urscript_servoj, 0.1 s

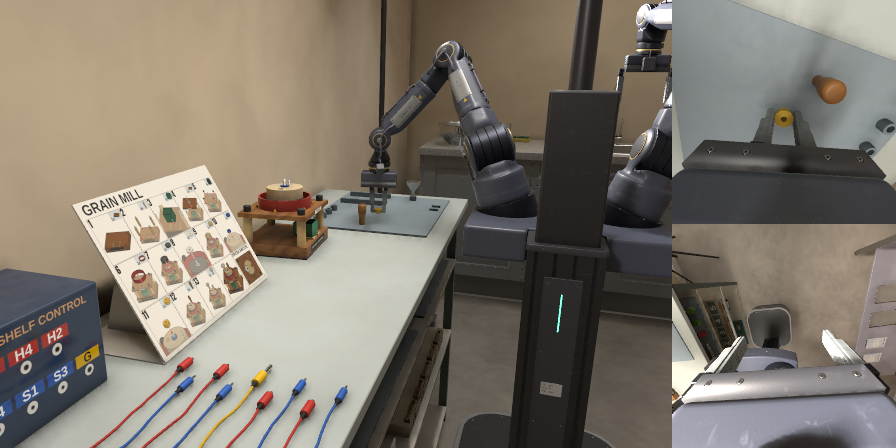R joints -7 9 16 84 -21 95 23, 403 -189 399, 0 0 -100, 0 -100 0, 110. L joints 15 40 -69 109 49 42 88, 218 546 49, 0 0 -100, -22 98 0, 26. Torso joints 590. Base. Camera -1453 73 474, 90 33 -27, 35 -94 0
servoj([-0.1283, 0.1619, 0.2715, 1.4665, -0.3655, 1.6554, 0.3946]) # right
rq_move(0) # right
servoj([0.2574, 0.7008, -1.1969, 1.9047, 0.8483, 0.7343, 1.5300]) # left
rq_move(196) # left
set_torso([0.590])
set_base([0.000, 0.000, 0.0000])

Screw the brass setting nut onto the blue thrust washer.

servoj([0.1727, 0.6376, -1.3200, 1.8940, 0.7558, 0.8190, 1.6006]) # left
rq_move(224) # left
